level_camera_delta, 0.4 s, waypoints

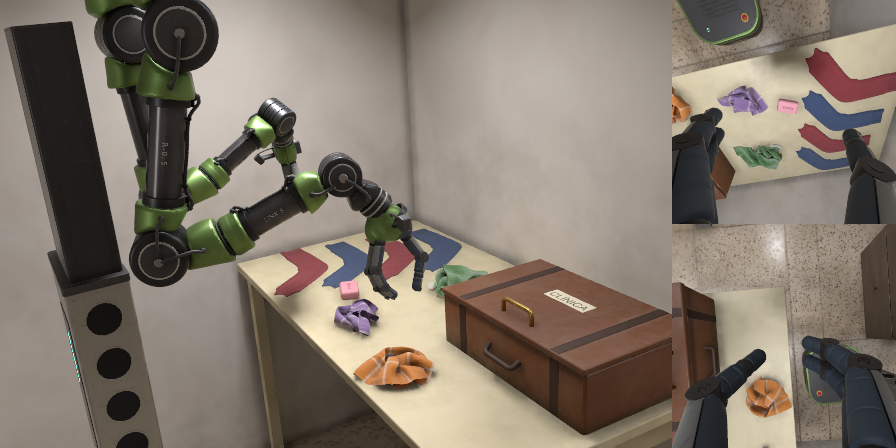R 76 499 1123, 14 94 -31, -90 -1 -44, 39, tips 0 -29 146, 12 28 147, -12 28 147. L -153 471 1755, 13 99 6, -14 -4 99, 126, tips 0 75 145, 12 -74 147, -12 -74 147. Base. Camera 815, -3 31 95, 100 9 0

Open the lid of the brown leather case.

R500500499500500500501t500500500i500500500m500500500 L500500500500500500500 B500566501
